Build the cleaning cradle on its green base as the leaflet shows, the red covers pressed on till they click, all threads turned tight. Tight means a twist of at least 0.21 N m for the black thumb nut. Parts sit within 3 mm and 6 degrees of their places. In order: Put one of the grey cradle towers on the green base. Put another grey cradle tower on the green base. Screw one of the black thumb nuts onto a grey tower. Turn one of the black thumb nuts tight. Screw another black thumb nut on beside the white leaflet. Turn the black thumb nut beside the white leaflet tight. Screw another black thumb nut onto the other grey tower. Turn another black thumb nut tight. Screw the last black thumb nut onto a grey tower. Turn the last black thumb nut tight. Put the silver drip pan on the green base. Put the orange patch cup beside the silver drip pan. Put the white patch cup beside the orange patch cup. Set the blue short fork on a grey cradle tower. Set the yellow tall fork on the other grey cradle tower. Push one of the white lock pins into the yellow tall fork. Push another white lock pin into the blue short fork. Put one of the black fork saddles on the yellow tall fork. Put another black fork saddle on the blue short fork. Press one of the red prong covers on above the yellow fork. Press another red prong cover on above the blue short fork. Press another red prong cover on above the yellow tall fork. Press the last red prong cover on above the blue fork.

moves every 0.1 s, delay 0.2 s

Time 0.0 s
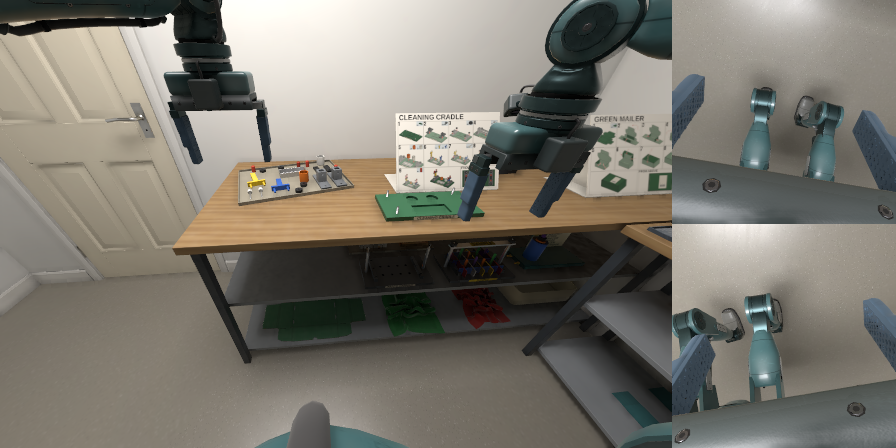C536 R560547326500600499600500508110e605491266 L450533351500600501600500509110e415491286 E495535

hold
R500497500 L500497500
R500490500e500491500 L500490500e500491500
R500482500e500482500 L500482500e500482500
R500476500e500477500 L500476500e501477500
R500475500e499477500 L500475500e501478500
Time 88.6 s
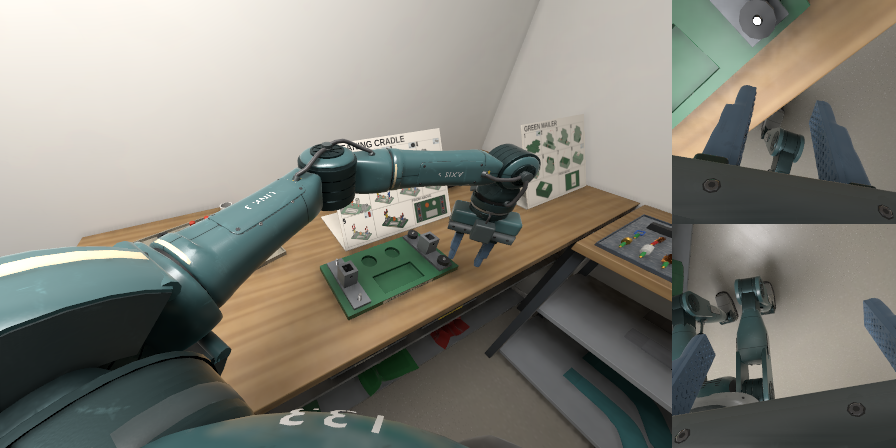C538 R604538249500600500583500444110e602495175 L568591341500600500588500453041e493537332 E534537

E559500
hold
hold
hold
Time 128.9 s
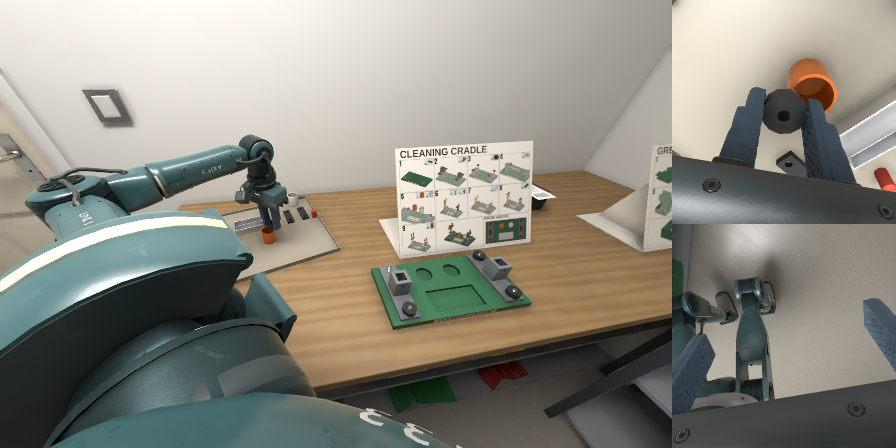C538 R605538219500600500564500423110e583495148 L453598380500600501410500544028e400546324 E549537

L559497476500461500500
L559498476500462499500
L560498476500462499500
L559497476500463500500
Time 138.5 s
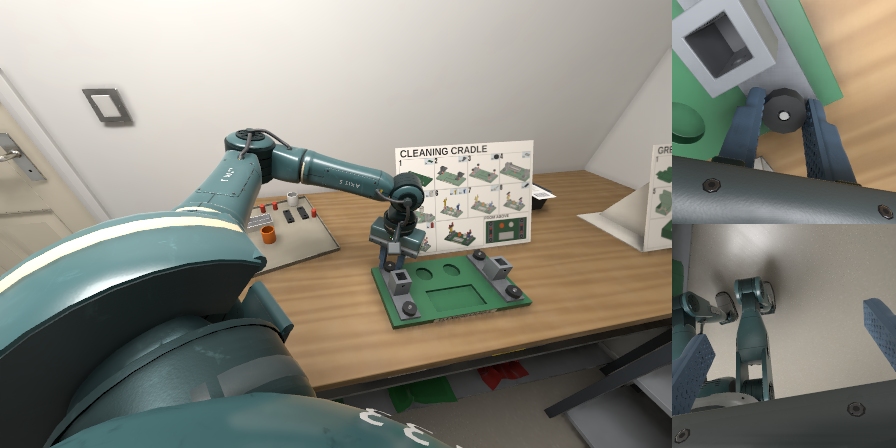C538 R605538219500600500564500423110e583495148 L530607349500600500422500563029e456538355 E549537

L499500500500561500500
L499500500500561500500e498499500
L499500500500560500500
L499500500500560500500
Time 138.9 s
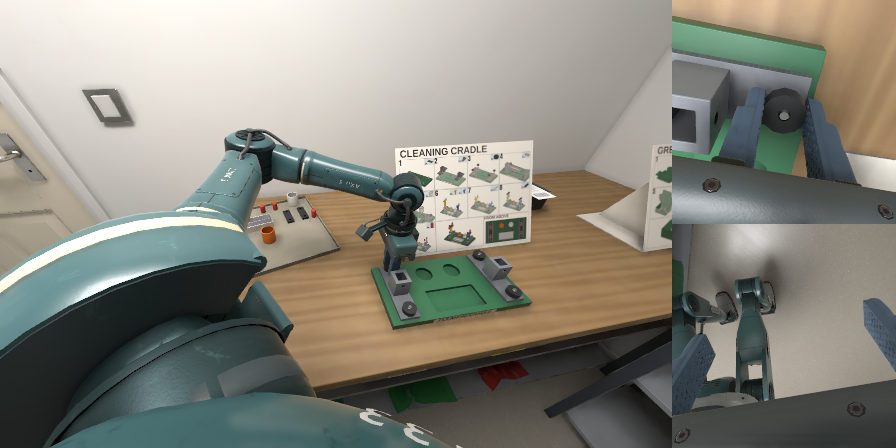C538 R605538219499600500564500423110e583495148 L530607349500600500498500600029e456538355 E549537

L499500500500560500500e499500500
L499500500500560500500
L499500500500560500500
L500500500500561500500e499499500
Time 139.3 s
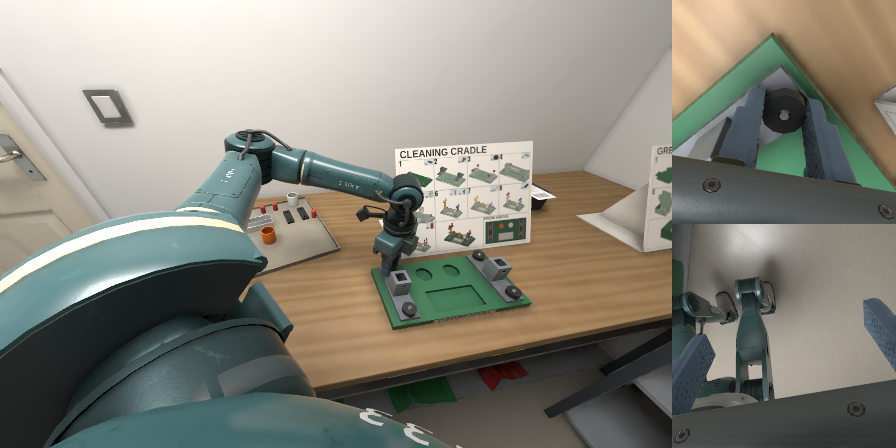C538 R605539219500600500564500423110e583496148 L530608348501600500575499566029e456538355 E549537

L500500500500561500500
L500500500500561500500
L500500500500560500500e499499500
L500500500500560500500
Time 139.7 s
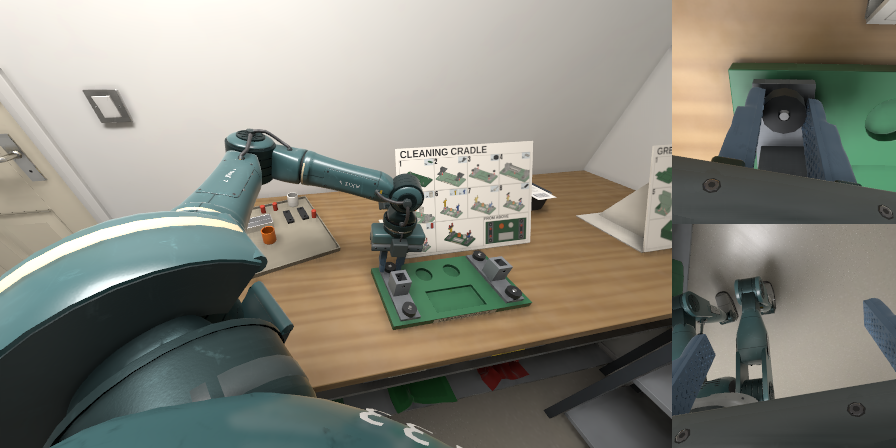C538 R605539219499600500564500423110e583495148 L530607348500600500599500485029e456538355 E549537

L500500500500552499511
L500500500500513499500
L500500500500469500500e499498500
L500500500500444501500
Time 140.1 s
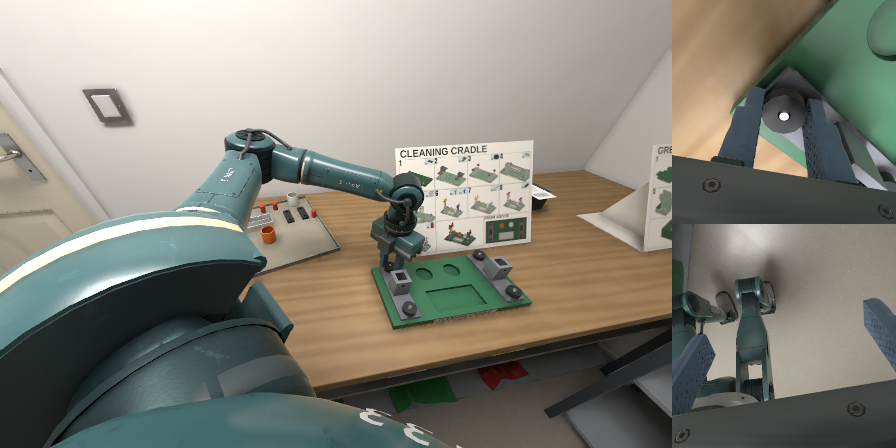C538 R605538219499600500564500423110e583495148 L530607348501600500561499421034e456538355 E549537

L500500500500440500500
L500501500500440500500e499500500
L500500500500440500500
L501499500500440500500
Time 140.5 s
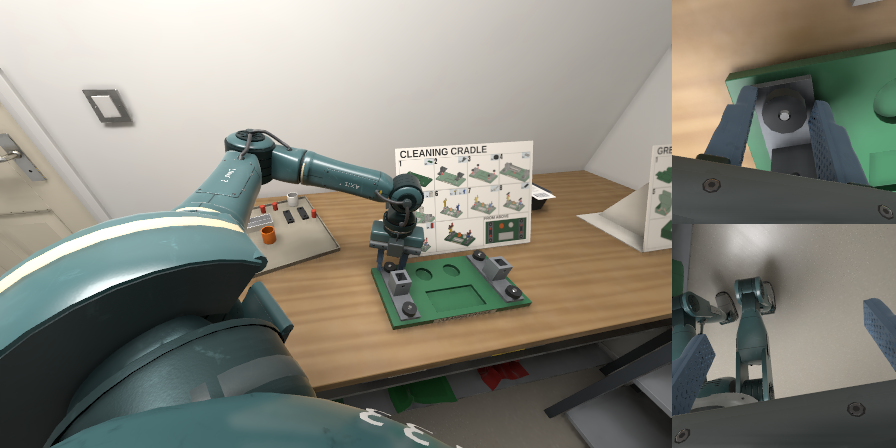C538 R605538219500600500564500423110e583495148 L530607348501600500599499486040e456538355 E549537

L500500500500440500500e499499500
L500500501500439500500
L500500500500439500500
L500500500500440500500e499500500
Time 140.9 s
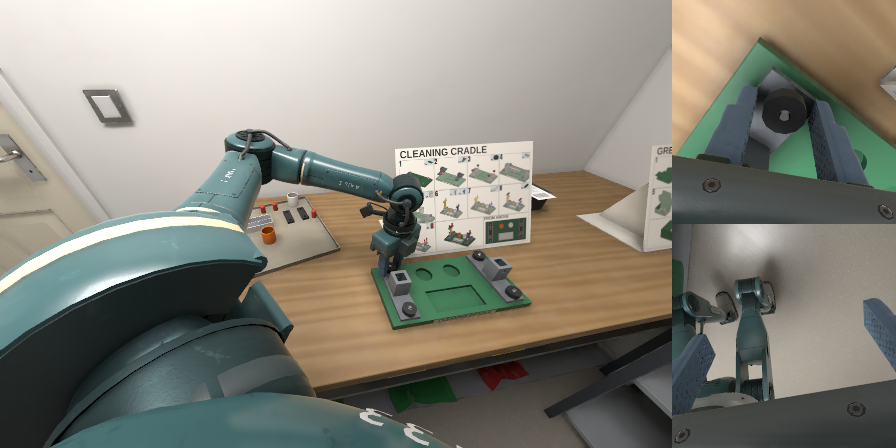C538 R605539219500600500564500423110e583495148 L530608348500600500575500566040e456538355 E549537

L500500500500440500500
L500500500500440500500
L500500500500439500500e499499500
L499501500500440500500
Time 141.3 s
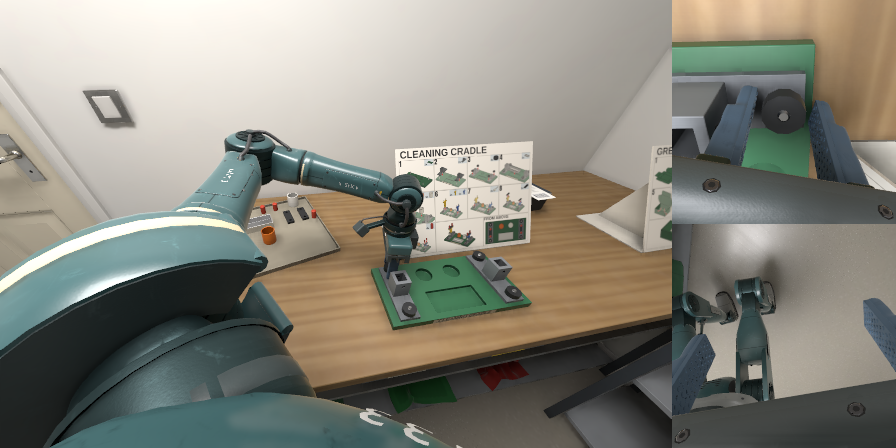C538 R605539219500600500564500423110e583495148 L530608349501600500497500600040e456538355 E549537

L500500500500439500500
L500500500499440500500e500498500
L500500500499440500500
L500500500500440500500
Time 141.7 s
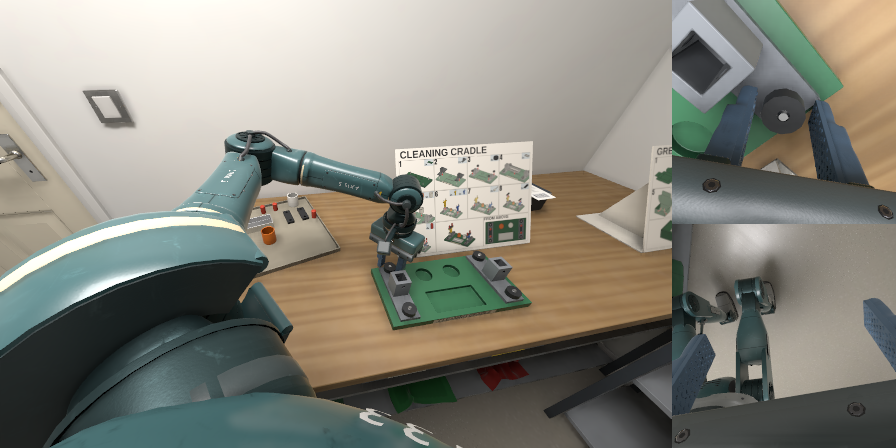C538 R605539219500600500564500423110e583496148 L530608349501600501421500562040e456539355 E549537

L500500500500440501500
L500500500500440500500e501499499
L500500500500439500494
L500499500500440500500
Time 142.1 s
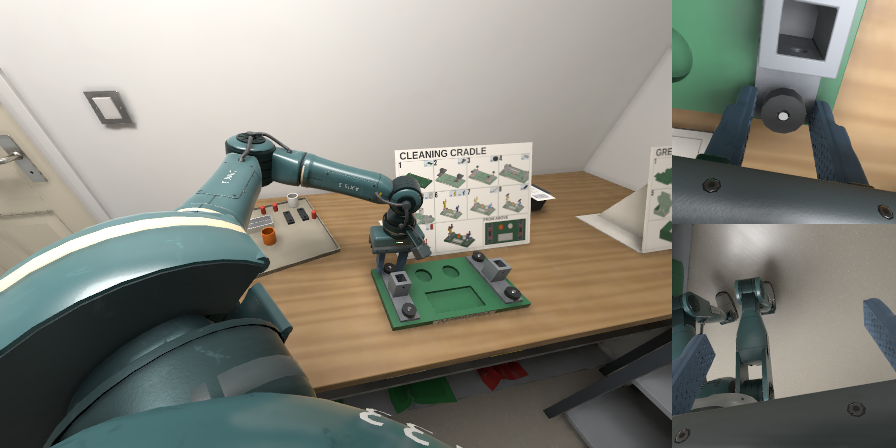C538 R605539219499600500564500423110e583496148 L530608349500600500402500480040e456539355 E549537

L500499500500444500494
L500501500500464500500
L500501500500485500494
hold
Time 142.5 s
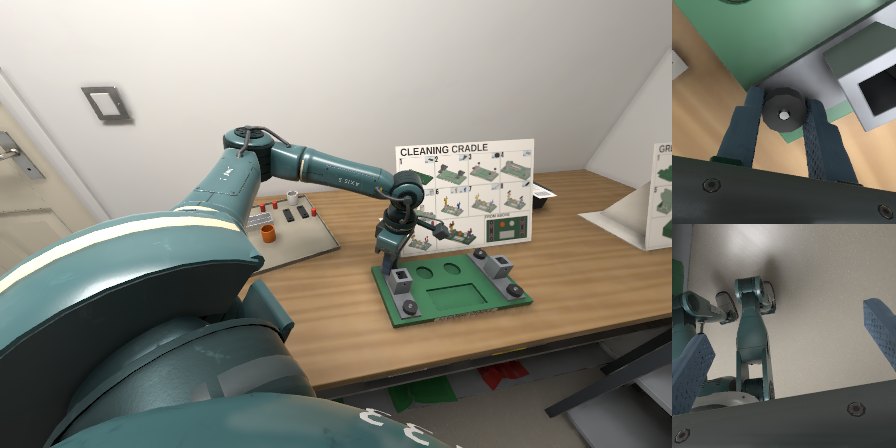C538 R605537219500600500564500423110e583495148 L530606349501600501448501415030e456537355 E549537

hold
L500501500500525500500
L500501500500550500504
L500501500500560500500
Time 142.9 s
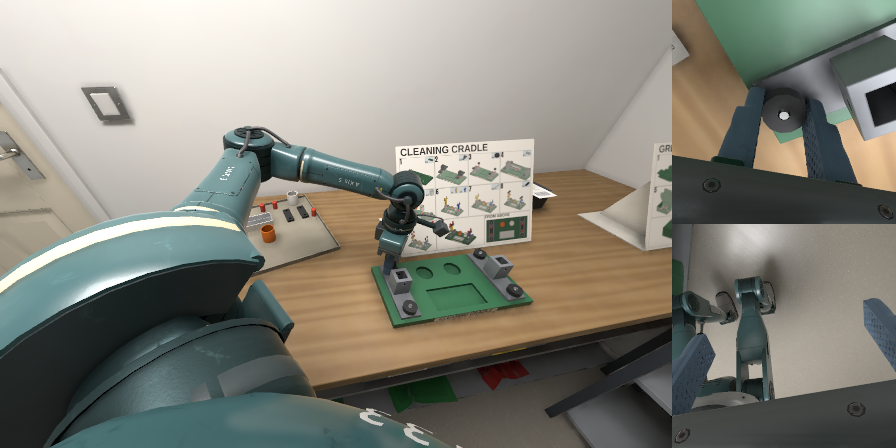C538 R605537219500600500564500423110e583495148 L530606349501600501450501414029e456537355 E549537

L500501500500561500500e500499500
L500501500500561500500
L500501500500561500500
L500501500500561500500
